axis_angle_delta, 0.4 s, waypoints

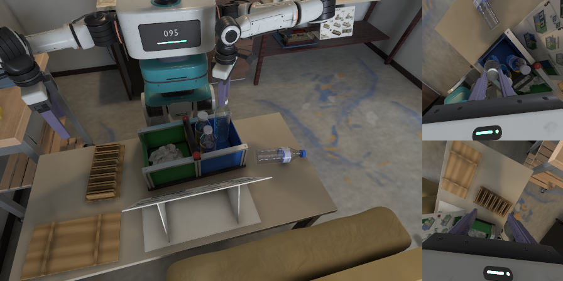R 367 -371 1082, 0 0 -100, -95 -30 0, 90. L 296 156 1031, 0 0 -100, 85 -52 0, 32. Base. Camera 928 -20 1616, -61 13 -79, 19 98 1

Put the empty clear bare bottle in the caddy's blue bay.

right position: 0.0 0.0 0.0
left position: 0.0 -0.1 -2.8; rotation: -0.51 -0.83 0.21 0.1; gripper: 2.6
base: 0.0 0.0 0.0
